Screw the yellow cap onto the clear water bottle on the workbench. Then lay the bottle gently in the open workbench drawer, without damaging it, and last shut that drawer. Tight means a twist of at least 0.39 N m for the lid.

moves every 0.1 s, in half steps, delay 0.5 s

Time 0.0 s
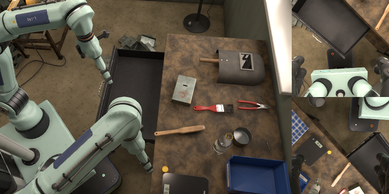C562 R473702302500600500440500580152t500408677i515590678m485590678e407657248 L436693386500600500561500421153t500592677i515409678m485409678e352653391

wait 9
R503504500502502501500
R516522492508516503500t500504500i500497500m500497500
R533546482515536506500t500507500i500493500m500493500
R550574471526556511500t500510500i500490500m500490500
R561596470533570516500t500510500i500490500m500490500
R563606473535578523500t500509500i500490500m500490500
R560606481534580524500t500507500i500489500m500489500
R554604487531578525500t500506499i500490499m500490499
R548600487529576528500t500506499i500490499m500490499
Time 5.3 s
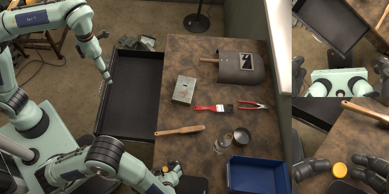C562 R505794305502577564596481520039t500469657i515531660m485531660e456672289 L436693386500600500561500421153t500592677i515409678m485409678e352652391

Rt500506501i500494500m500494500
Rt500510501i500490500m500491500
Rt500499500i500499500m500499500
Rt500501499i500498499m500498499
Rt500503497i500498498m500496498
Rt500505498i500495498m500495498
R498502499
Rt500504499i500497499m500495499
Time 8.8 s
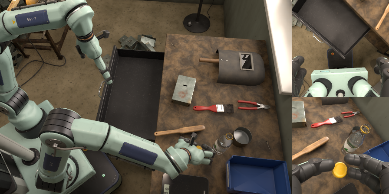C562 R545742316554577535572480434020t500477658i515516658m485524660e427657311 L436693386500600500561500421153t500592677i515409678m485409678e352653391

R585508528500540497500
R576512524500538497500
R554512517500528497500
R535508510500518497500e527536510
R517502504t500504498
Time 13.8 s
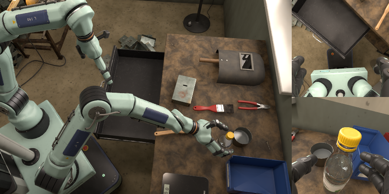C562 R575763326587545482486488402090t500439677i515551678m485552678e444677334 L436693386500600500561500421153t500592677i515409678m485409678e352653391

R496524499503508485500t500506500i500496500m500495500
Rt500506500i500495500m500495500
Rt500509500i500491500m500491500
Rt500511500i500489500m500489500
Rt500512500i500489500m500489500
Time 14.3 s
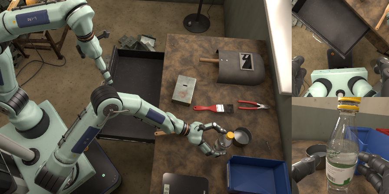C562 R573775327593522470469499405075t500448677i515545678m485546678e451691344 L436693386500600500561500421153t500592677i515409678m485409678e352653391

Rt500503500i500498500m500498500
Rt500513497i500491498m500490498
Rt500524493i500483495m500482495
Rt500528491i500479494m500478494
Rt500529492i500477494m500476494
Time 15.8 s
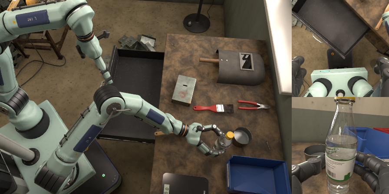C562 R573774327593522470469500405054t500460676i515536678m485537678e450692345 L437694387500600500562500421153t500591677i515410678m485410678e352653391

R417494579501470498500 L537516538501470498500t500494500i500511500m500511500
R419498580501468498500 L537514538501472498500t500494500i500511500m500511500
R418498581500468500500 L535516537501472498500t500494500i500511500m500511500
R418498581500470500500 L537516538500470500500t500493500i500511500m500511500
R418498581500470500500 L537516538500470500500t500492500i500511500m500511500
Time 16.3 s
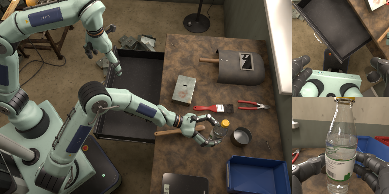C562 R561760339596521480479500402054t500460676i515536678m485537678e438678341 L445697395499600500578501438128t500576677i515426678m485426678e361657392

R418500581500468500500 L538518537501472498500t500492500i500511500m500511500
R418500581500468500500 L537520538501472498500t500491500i500511500m500511500
R418498581501468498500 L535520537500472497500t500491500i500512500m500512500
R419498583501468498500 L535522537498472499500t500491500i500512500m500512500
R419498583500468500500e474490501 L535524534500472500500t500491500i500512500m500512500
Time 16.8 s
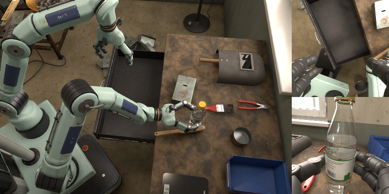C562 R540760360598521507507500400054t500460676i515536678m485537678e429670338 L455701405499600500592501461102t500566677i515443678m485443678e373663393

R421498581500470500500 L533530533500470500500t500491500i500512500m500512500
R418498581500470500500 L531532532501470498500t500490500i500505500m500505500
R419498580500468500500 L530536531501472498500t500490500i500505500m500505500
R421500581500468500500 L529538525501472498500t500489500
R423510578500468500500e488506516 L525542520500470500500t500489500
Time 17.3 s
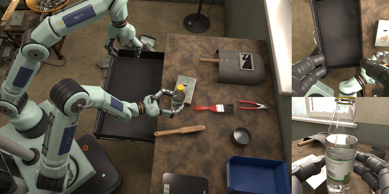C562 R516760384591521536537500407054t500460676i515536678m485537678e422666336 L465708416499600500599501488068t500552677i515461678m485461678e385672396

R423524578500468500500 L522546518500470500500t500493499i500506499m500506499
R428546571500468500500 L519548518501472498500t500498500i500501500m500501500
R438566564500468500500 L517550514501472498500t500498500
R445580557500468500500e529562562 L516550512500472500500i500498500m500498500
R450584550502470501500e532568562 L515550510500472500500
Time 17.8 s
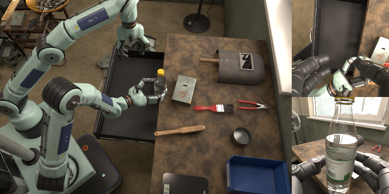C562 R497761404579521557559500419054t500460676i515536678m485537678e418665338 L472717422500600500599500513048t500538677i515468678m485468678e392680399

R459574540502474501500e530564551 L513542509500476500500
R470556528500480500500 L510528507501482498500
R484530516500488500500 L505514503501490498500
hold
hold
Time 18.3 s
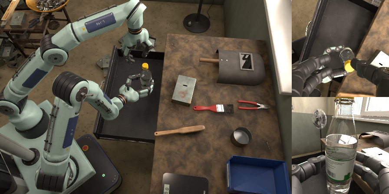C562 R480778421560521577579500438054t500460676i515536678m485537678e422677352 L476731426499600500593501538042t500533677i515469678m485469678e394683401

R500498497
hold
L500520500t500498499i500501500m500501500
L498554503t500495498i500503499m500503499
L497572505t500498500i500501500m500501500
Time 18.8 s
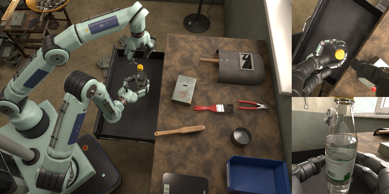C562 R476786425553521582584500446054t500460676i515536678m485537678e426684357 L477735427500600500589500546043t500533677i515468678m485468678e394683401

L499562504t500497500i500502500m500502500
L500546503t500494499i500505499m500505499
L499536502t500501500i500501500m500501500
L499524502
Lt500504501i500498501m500498501
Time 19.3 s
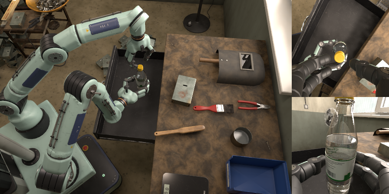C562 R476786425553521582584500446054t500460676i515536678m485537678e426684357 L477744427500600500589500546038t500530676i515470678m485470678e393682402

hold
hold
Lt500497500i500503500m500503500
L500500500t500495500i500505500m500505500
Li500505500m500505500
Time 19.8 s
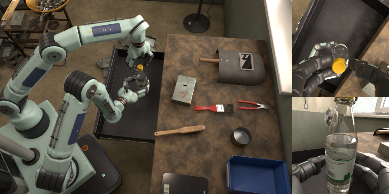C562 R476786425553521582584500446054t500460676i515536678m485537678e426684357 L477752428500600500589500546037t500531676i515471678m485471678e392681402

Lt500495500i500505500m500505500
Lt500495500i500505500m500505500
Lt500495500i500505500m500505500
Lt500501500i500505500m500500499
Lt500501500i500505500m500500499
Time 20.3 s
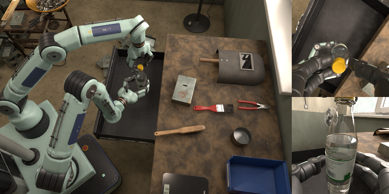C562 R476786425553521582584500446054t500460676i515536678m485537678e426684357 L477752428500600500589500545030t500527676i515475678m485474678e392681402

Lt500495498i500503499m500505498
Lt500484495i500509497m500513497
Lt500482494i500510496m500514496
Lt500482493i500512495m500515495
Lt500482492i500514494m500516494
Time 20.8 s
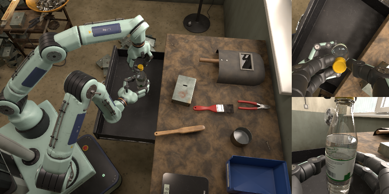C562 R476786425553521582584500446054t500460676i515536678m485537678e426684357 L477752428500600500589500545025t500525677i515481678m485476678e392681402

Li500513495
Lt500482493
hold
hold
L500500500500528500500
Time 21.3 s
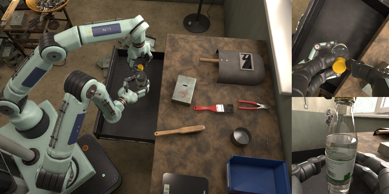C562 R476786425553521582584500446054t500460676i515536678m485537678e426684357 L477752428500600500589500546020t500521676i515482678m485477678e392681402

L500500500500556500500e496500517
L501500498500578500500
L501500498500588500500t500480491i500515494m500519493
L502500497500592500500t500477490i500517493m500521492
L501500496500594500500t500475488i500519492m500523491
L500500497500594500500
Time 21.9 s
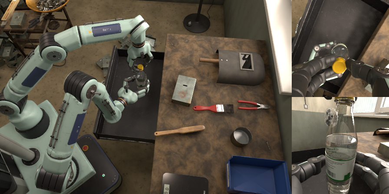C562 R476786425553521582584500446054t500460676i515536678m485537678e426684357 L477752428500600500596500528020t500521676i515482678m485477678e392682404

L500500497498592499500t500475489
L500500497498590499500
L500500497500590500500
L498500496500590500500
L498500496500590500500
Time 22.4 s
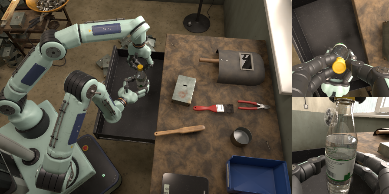C562 R476786425553521582584500446054t500460676i515536678m485537678e426684357 L478752427500600500586501448019t500521676i515482677m485478678e391682407

L497500498500590500500
L497500498500590500500e494504518
L497500498498588499500
L498500499498588499500
L497500498500590500500
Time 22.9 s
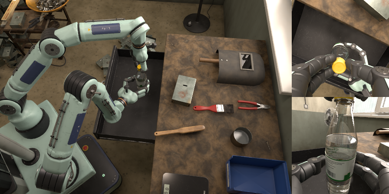C562 R476786425553521582584500446054t500460676i515536678m485537678e426684357 L478753426500600500521500402019t500521676i515482677m485478678e390683410

L497500498500590500500
L496500499500590500500
L496500502500590500500
L497500500499590502500
L497500500499590502500e499510519
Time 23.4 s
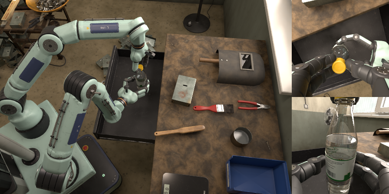C562 R476786425553521582584500446054t500460676i515536678m485537678e426684357 L477753426500600500443500418019t500521676i515482677m485478678e389683414

L497500500500588500500
L496500502500586500500
L496500502500586500500
L499500502500586500500
R500498500 L499500504500586500500
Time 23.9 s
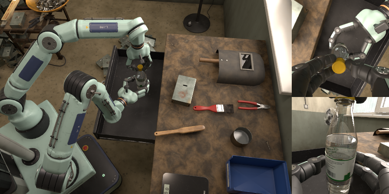C562 R476786425553521582584500446054t500460676i515536678m485537678e426684357 L476753426500600500401500485019t500521676i515482677m485478678e388684417

L500500503500586500500
L499500502500586500500e502510511
L499500502502578501500t500478491i500516494m500521492
L500500503502568501500t500475489i500518493m500524491
L500500500500560500500
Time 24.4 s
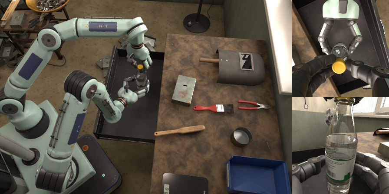C562 R476786425553521582584500446054t500460676i515536678m485537678e426684357 L476753427500600500419501559019t500521676i515482677m485478678e387685420

R498498499500496500500 L500500500500554500500m500522491
L499500502500536500500
L500500500
R500498500
R500498500500494500500
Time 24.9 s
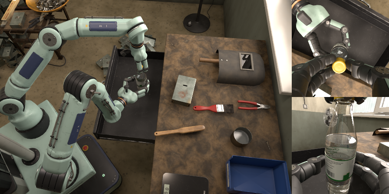C562 R476786425554521582583500445054t500459676i515535677m485536677e425684357 L476753427500600500471500596019t500521676i515482678m485479678e387686422

hold
hold
hold
L500500500500522500500
L500500500500536500500
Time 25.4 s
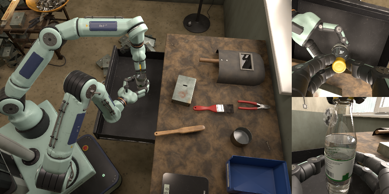C562 R476786425553521582584500446054t500459677i515535677m485536677e426684357 L476753428500600500485500599019t500521676i515481678m485479677e387687422

L500500500500528500500i500520492
Rt500529492i500481496
hold
hold
L500498500502522501500
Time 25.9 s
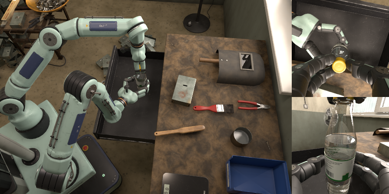C562 R476786425553521582584500445054t500459677i515534677m485535677e426684357 L476753428500600499496501600019t500521676i515481678m485480677e387687422

L500498500500536500500
L501500498500530500500
hold
hold
hold
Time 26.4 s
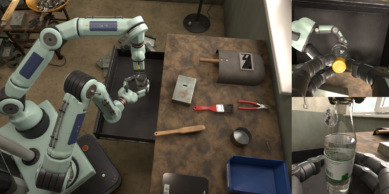C562 R476786425553521582584500445054t500458677i515534677m485535677e426684357 L476753428500600500507500600019t500521676i515481678m485480677e388687422

L498498499t500487495i500511496m500511496
Lt500501500i500501500m500501500
L498496499i500499500m500499500
L500490500
L500468500t500500499m500498500
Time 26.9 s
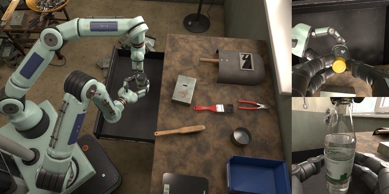C562 R476786425553521582584500445053t500458677i515534677m485534677e426684357 L476753428500600500515500599019t500521676i515480678m485480677e388688422

L495444504501498498500i500500499m500498500
L470438518501486496500t500504499i500496499m500495499
R497498498500500500500 L445452537501472491500t500508501i500491500m500491500
R490498493497506508500 L434478549501458488500t500509501i500490500m500491500
R486496485492510514500 L434498544499448484500m500494501e399438524
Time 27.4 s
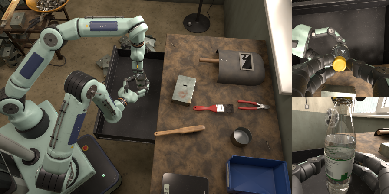C562 R476785425552521583585500447054t500459677i515534677m485535677e426684357 L476751428500600500516500599025t500524677i515477679m485478678e388687421

R482496473488516524500 L433514543497440480500e394432504
R475498460483522534500e474434443 L428518547495432479500e390436496
R466498454480526542500e489428419 L423522551492430477500t500496500i500504500m500503500e392448500
R465496453479526544500e486432416 L424524552490430476500t500495500m500505500
R467498452479524544500e470444428 L426524548487432476500t500495500i500505500m500505500
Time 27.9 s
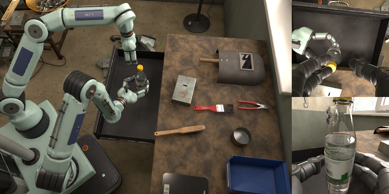C562 R475786423554528580582504443054t500459677i515535677m485535677e424681355 L463742438510599502483500598042t500533677i515468678m485469678e370675426

R466498454480524542500e461452441 L429522548485436477500t500499500i500500501m500501500
R470498456481524541500e457460450 L432522547485438477500t500493498i500505499m500505499
R473498459482522539500 L437522544483442478500t500499500i500502500m500502500
R476500461482520536500 L439522540482446480500t500496499i500504499m500503499
R477500464483520534500 L443520538482452480500t500502501i500501500m500500501
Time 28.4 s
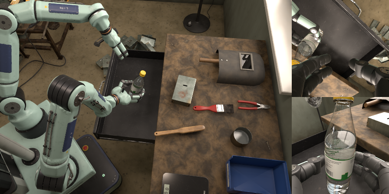C562 R468787412554557562565518426053t500459677i515535677m485535678e419665338 L446747449526596506434514574035t500529677i515472678m485472678e343661425

R478500469485518531500 L447518536484456481500
R480498473486516527500 L450516533483460483500
R484500471485518528500e410516547 L450520533481458482500
R482502467482520532500e441518539 L446526538478454479500
R481506462481522533500e475516529 L445532540475452477500
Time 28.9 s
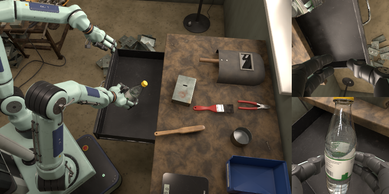C562 R460788400540582541542524412054t500459677i515535677m485536678e406657330 L430753461541591509412537529028t500525676i515475678m485475678e325657423

R485510462484522530500e494516525 L451534534476456478500
R489514470486518527500e508516527 L460534528478462482500
R491516474487516525500e518518527 L465534525478466482500
R492518477487514525500e523518526 L471534521478470482500
R493520483487514522500e528520527 L474536519482472484500
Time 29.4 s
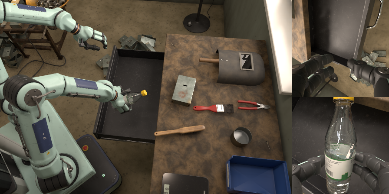C562 R453790392520595525520521404054t500459677i515535677m485536678e389660338 L417759470553584511417554484030t500527676i515475678m485475679e315656421

R495520487489512519500e530520526 L481536516480474486500
R496520488491512520500e531522525 L484536516480474486500
R496522488491512520500e534522524 L484536513482476484500
R495526489493510517500 L489536509483478486500
R497530493495508514500 L493538507480478486500
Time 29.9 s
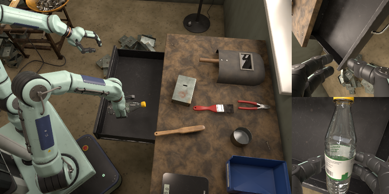C562 R449794385500599512502512401054t500459677i515535677m485536678e394664345 L408768477562577513437559451030t500527676i515475678m485475679e311658424

R498532496495506511500 L495538507480478486500
R498534496495506511500 L497536508482478487500
R498534496496506509500 L497538505480478486500
R499540494 L500544503477478484500e497536542
R501546498 L503548502476476483500e513534541
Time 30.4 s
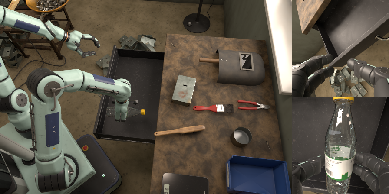C562 R448801383485599505491504400054t500459677i515535677m485536678e402670351 L405778480568572515457556429030t500527676i515475678m485475679e308664433

R500550500 L503550502474474482500e523532541
R501546498 L506560502469470478500e522546552
R498542499 L510576500458464473500e514574571
R500534500 L514590498452460471500e505600582
R500528500 L514594498453464469500e501614582
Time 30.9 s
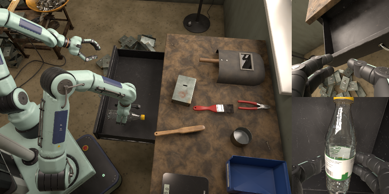C562 R447812382479598502488500401054t500459677i515535677m485536678e409677357 L405789481574565516479544413030t500527676i515475678m485475679e306673444

R501522498 L514588498463472476500e500612569
R501516498 L512580496482486487500e507596552
R500510500 L512564496495496497500e512570535
L508546499e512546521
L506528499
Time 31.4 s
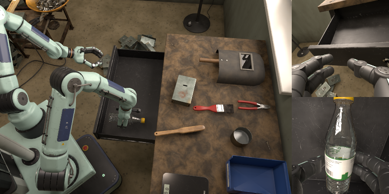C562 R447823382479598502487500401054t500459677i515535677m485536678e413683362 L408809481583553518515509402030t500527676i515475678m485475679e309694462

hold
hold
hold
hold
R500508500500502500500t500516496i500489498m500488497
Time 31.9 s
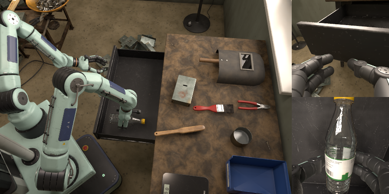C562 R447825382479598503488500401053t500460677i515535677m485536678e414684363 L411824481585550519522500402030t500527676i515475678m485475679e311711471

R500506500t500501500i500499500m500499500
Rt500499500i500501500m500500501
R500500500m500500501
R501478498t500501500m500501500
R504450498t500501500i500501500
R507420497t500497500i500504500m500504499
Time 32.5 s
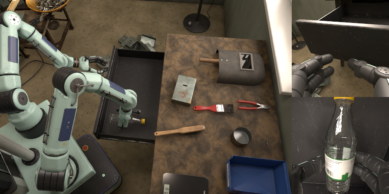C562 R447825382479598503487500401054t500459677i515535677m485536677e414684363 L411824481584550519522500402030t500527676i515475678m485475679e311711471

R510402497t500493500i500509500m500509500
R511396495t500490499i500512500m500511500
R510394493m500509500
R512396484t500497500
R512398472
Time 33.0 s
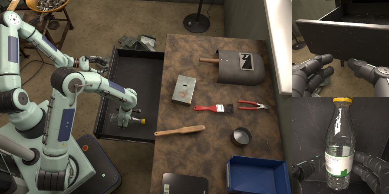C562 R448819382479598503487500401058t500457677i515538678m485538678e411679359 L411824481584550519522500402030t500527676i515475678m485475679e311710471

R513400460
R514406453
R512422459
R509444470
R504470483
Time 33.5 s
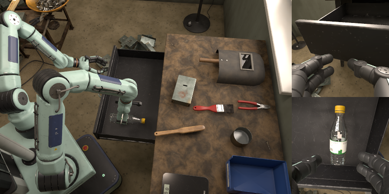C562 R451792379480598504486501401080t500447676i515549678m485550678e404665344 L411824481585550519522500402030t500527676i515475678m485475679e311711471

hold
R501498498
hold
R500500500
L508500499
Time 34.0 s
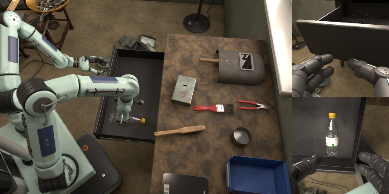C562 R454772370480598504486501401080t500448677i515550678m485550678e402657331 L411824481584550519522500402030t500527676i515475678m485475679e311711471

L521500498
L532500496
L539500493
L545500492
L552498493501500498500
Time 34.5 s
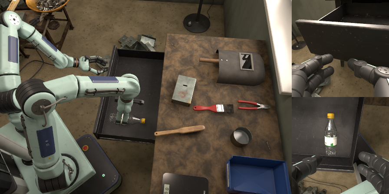C562 R454771369479598503487500401080t500448677i515550678m485550678e402657331 L411824481584550519522500402030t500527676i515475678m485475679e312710471

L565498492
L577498491t500503501e557514503
L594498488
L610498487500498497500
L619498484t500504502
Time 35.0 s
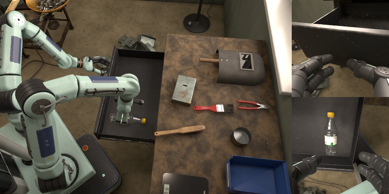C562 R453771369479598503487500401080t500448677i515550678m485550678e402657331 L421824479585550519521500402028t500525676i515475678m485475679e320711472

L622498483e596518485
L620498482501500498500e590522483
L619498484e592522477
L618498483501500498500e590520473
L620498482501498498500e591524469
